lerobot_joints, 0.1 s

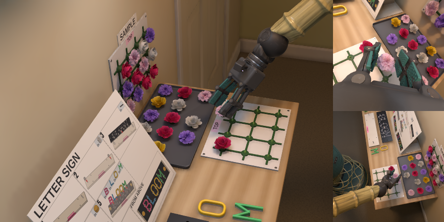R joints 146 25 21 116 29 -17 87, 724 -59 101, 29 64 -71, 91 -41 0, 49. Torso joints 435. Base. Camera 110 869 963, 52 -58 -62, -77 -64 -5
{"j1.pos": 145.7, "j2.pos": 25.2, "j3.pos": 21.4, "j4.pos": 116.3, "j5.pos": 28.6, "j6.pos": -17.1, "j7.pos": 87.4, "grip.pos": 44, "t1.pos": 434.7, "forward.pos": 0.0, "left.pos": 0.0, "turn_left.pos": 0.0}

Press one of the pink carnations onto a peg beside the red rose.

{"j1.pos": 144.9, "j2.pos": 26.3, "j3.pos": 22.7, "j4.pos": 119.5, "j5.pos": 29.1, "j6.pos": -13.9, "j7.pos": 86.3, "grip.pos": 31, "t1.pos": 434.7, "forward.pos": -0.2, "left.pos": 0.0, "turn_left.pos": 0.0}
